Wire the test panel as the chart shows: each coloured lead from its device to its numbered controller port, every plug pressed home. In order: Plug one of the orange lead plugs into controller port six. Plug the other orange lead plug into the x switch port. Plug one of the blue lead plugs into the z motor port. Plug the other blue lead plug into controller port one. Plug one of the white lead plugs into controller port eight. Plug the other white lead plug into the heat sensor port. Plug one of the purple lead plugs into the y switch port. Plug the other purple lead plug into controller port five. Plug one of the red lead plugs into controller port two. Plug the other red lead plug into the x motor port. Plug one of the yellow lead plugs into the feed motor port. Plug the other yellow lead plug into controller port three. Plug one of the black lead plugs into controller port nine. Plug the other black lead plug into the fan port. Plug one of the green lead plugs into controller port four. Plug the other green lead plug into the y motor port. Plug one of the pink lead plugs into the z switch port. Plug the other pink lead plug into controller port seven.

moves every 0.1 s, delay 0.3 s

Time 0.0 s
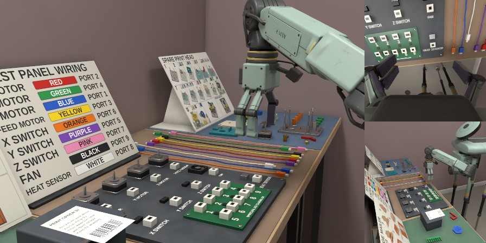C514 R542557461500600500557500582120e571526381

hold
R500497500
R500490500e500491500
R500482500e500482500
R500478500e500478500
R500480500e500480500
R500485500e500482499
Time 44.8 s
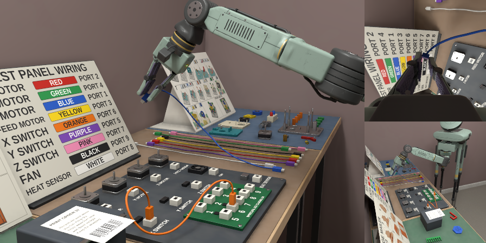C514 R478542507444581520577559477015e582525447

R508499474517469496500
R508500472517469496500
R508501470517470496500e514499483
R508502468518471497500
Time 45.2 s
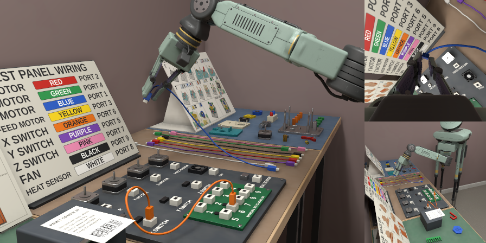C514 R481540496443581514581551529015e586524441

R510508462518471497500
R510520460518472497500
R507538469518473497500e516525476
R504552482517475497500e512530481
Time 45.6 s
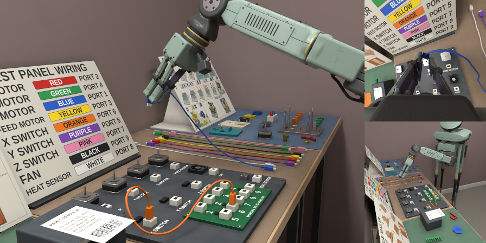C514 R485540483442581509558533574015e591525433

R502553493512483498500e509530486
R501546498507491499500e504526492
R500533499503496500500e503519495
R500523500e502513497
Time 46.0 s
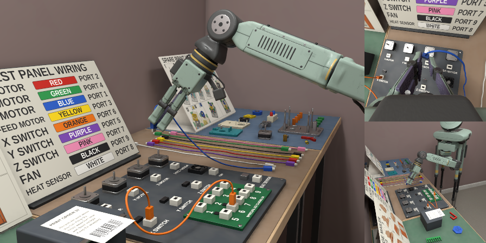C514 R488556470442581508523508597015e598535423

R501514500e502506498
R500507500
R500503500
hold
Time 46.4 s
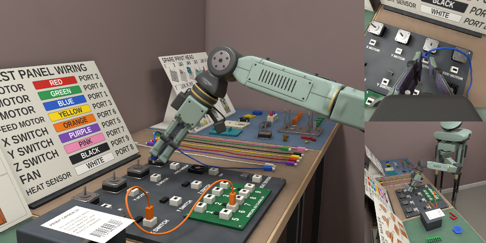C514 R488572469442581508515501599015e600544420

hold
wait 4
R500505500501499500500
R501509501
R501509501501499500500
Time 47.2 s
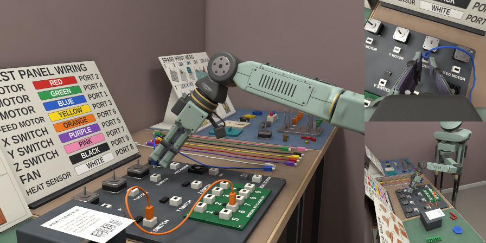C514 R488574469442581508515501599015e600545420

R501507500
R500506500
R500505500
R500505500
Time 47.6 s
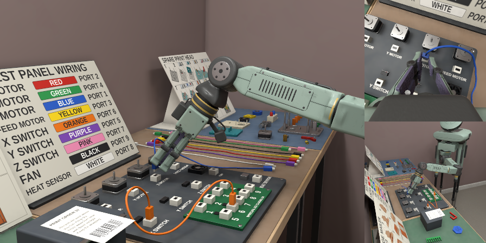C514 R489577469442581508514500599015e600547420

R500505500
R500507500
R499510500
R498512501
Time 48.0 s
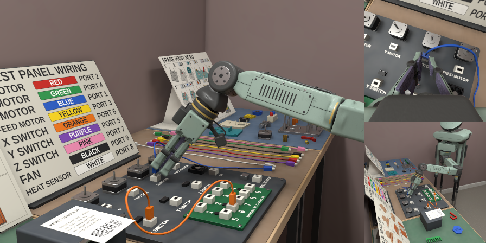C514 R489579469442581508513500599015e600548419

R498514501
R498515501
R498516501
R498514501
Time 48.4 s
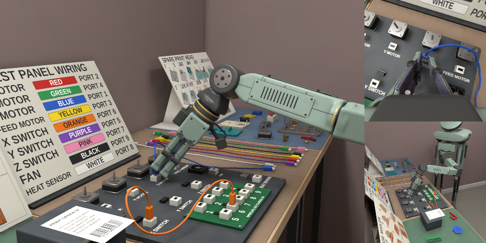C514 R489580469441580508513500599015e601550419

R498513501500500497500
R498509501
R499506500
R500503500
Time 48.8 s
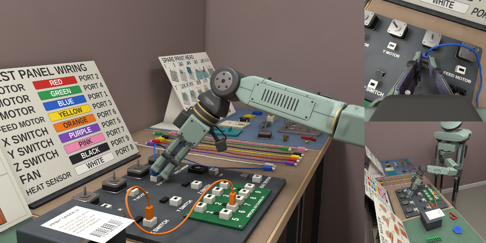C514 R489581469440580508513500599015e601551419

R500502500
R500501500
hold
hold
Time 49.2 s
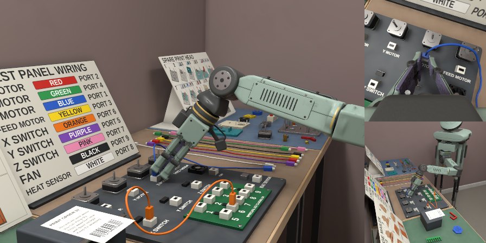C514 R489581469441580508513499599015e601550419

R500501500500500499510
R500501500500500499508
hold
hold
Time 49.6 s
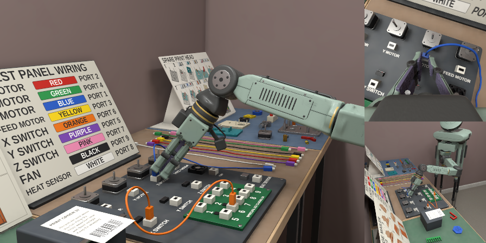C514 R489581469442581508513499599015e601550419

R501497500499500498500
R504492499499500493500e493483506
R508485499498500487500
R512479499497500481500
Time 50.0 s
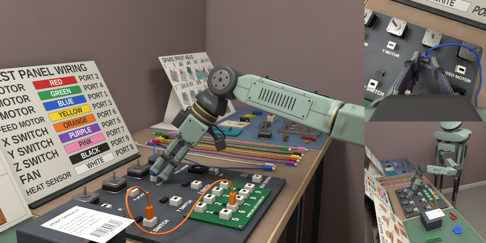C514 R489581469443582508513499599023e600550420

R515471498497500476497
R517461498496500474500
R515452499497500479500
R509444500498499489500e488462532
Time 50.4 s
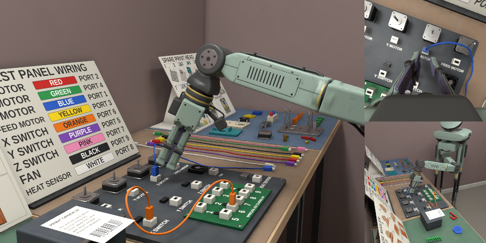C514 R493573468463593505513500599023e595541424

R512445505499499495500
R524455514499499496500
R535476522498499493500
R544498528496497488500e504493499
